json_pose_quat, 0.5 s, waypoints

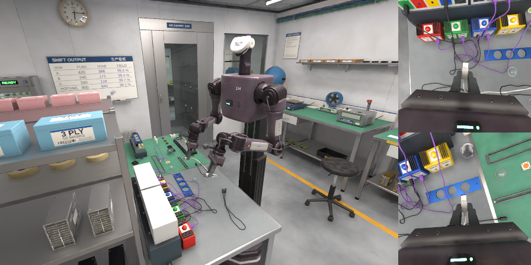R 370 -179 161, 30 -6 -95, -41 -91 -7, 14. L 422 111 203, 39 -10 -91, -37 -93 -6, 14. Base. Camera 997 784 790, -56 -74 -36, -79 61 -2
{"right": {"position": [0.370, -0.179, 0.161], "rotation": [0.004, -0.964, 0.215, -0.156], "gripper": 0.014}, "left": {"position": [0.422, 0.111, 0.203], "rotation": [0.009, 0.960, -0.188, 0.207], "gripper": 0.014}, "base": [0.000, 0.000, 0.000]}

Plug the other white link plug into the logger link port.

{"right": {"position": [0.503, -0.093, 0.203], "rotation": [0.025, -0.979, 0.041, -0.198], "gripper": 0.000}, "left": {"position": [0.571, 0.180, 0.211], "rotation": [-0.023, 0.961, -0.165, 0.219], "gripper": 0.000}}
